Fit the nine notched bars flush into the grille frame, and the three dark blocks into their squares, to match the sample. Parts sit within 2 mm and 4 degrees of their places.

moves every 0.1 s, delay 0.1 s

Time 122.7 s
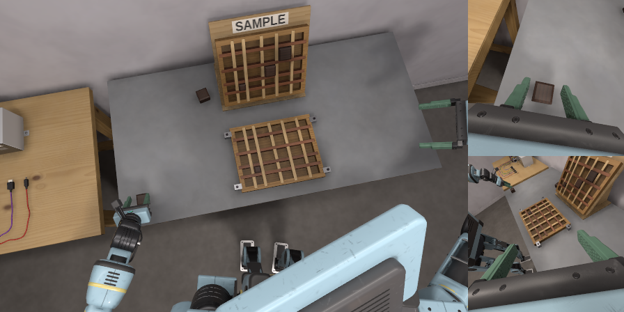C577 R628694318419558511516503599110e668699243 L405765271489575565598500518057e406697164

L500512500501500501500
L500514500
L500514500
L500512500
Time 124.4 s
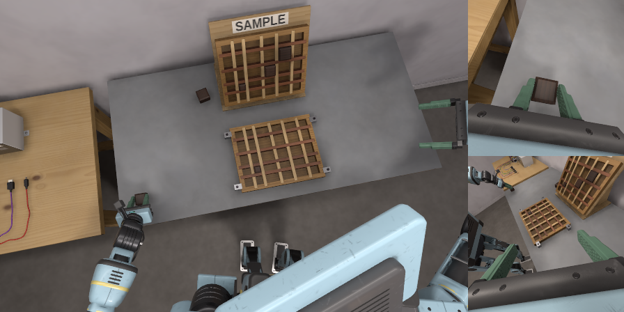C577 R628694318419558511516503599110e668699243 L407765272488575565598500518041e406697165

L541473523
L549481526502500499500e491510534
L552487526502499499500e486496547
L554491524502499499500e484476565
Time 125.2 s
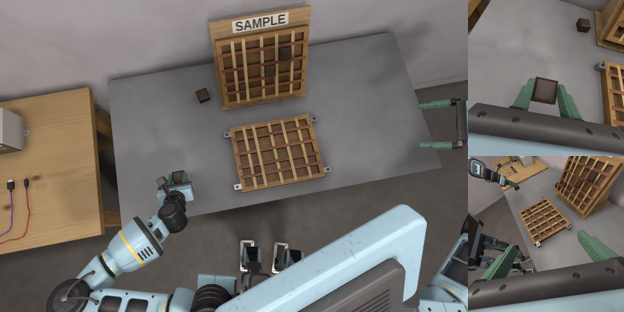C577 R628694318419558511516503599110e668699243 L450751293490571569598496518041e399685215

L560500516501500498500
L559498516502499498500
L559500514e544498569
L559500514502500499500e550500562
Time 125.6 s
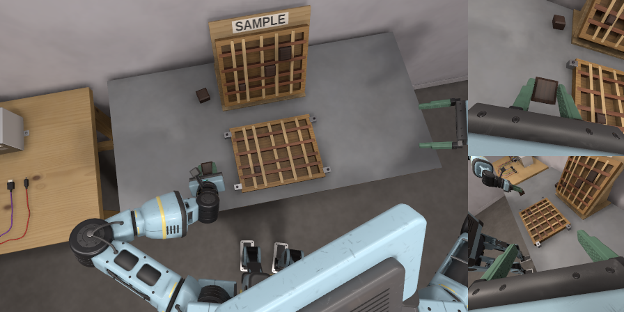C577 R628694318419558511516503599110e668699243 L476752300491570571598493519041e415683248

L559500514502500499500e552503553
L559501513502500498500e554507545
L560501513e556508538
L559503514502500499500e557510532
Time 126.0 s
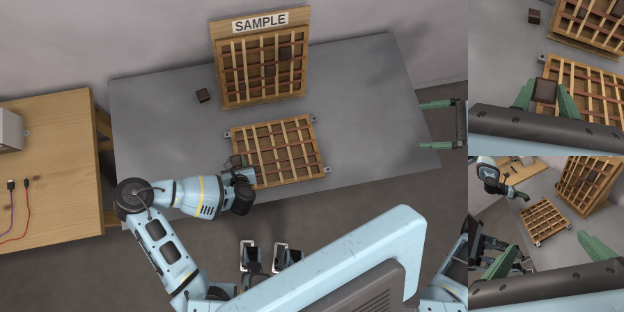C577 R628694318419558511516503599110e668699243 L502752307492568573598490520041e439686269

L559504514502500499500e557511525
L557507514502500498500e555512519
L556509515e553513513
L548514513502501499500e546515508
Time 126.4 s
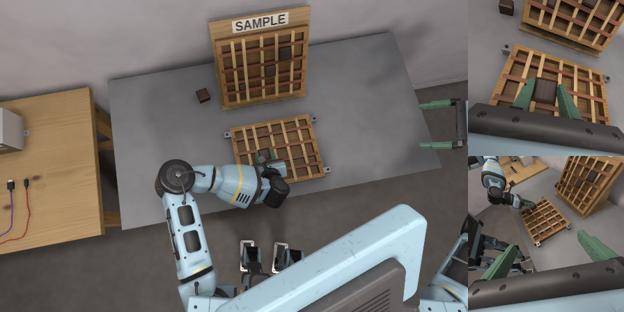C577 R628694318419558511516503599110e668699243 L528754314493566574597488520041e464691279

L535518510502501499500e534515503
L519520506
L507517503
L500511501
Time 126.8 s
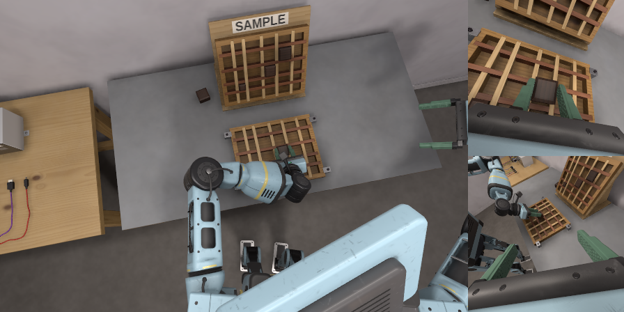C577 R628694318419558511516503599110e668699243 L542762318494565575597487519041e474697279

hold
hold
hold
L501502500
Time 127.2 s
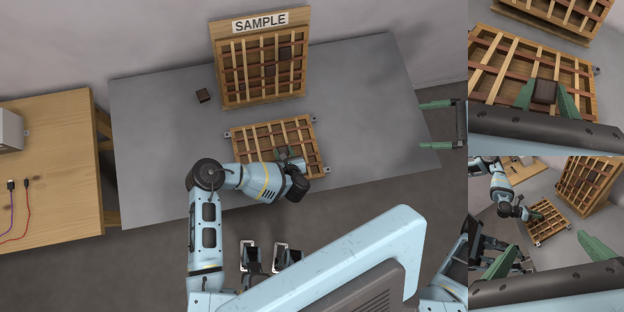C577 R628694318419558511516503599110e668699243 L541764318494565575597487519041e474698279

L502505500500499499500
L501506500
L500504499
L499502498
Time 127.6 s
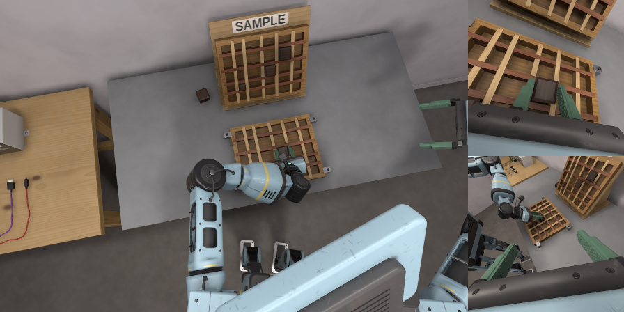C577 R628694318419558511516503599110e668699243 L542766318494565575597486520041e475700279

L499501498499500501500
L499502499495501503500
L500503500492501505500
L501505500491500506500
